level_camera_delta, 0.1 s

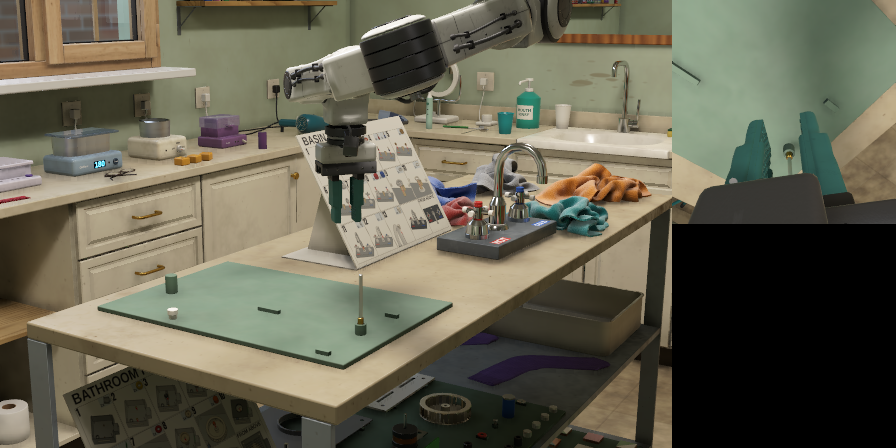R 16 351 1590, 1 100 1, 96 -1 27, 25. Base. Camera 529, 0 23 97, 100 0 0

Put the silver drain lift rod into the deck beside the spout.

R503509449500507500500
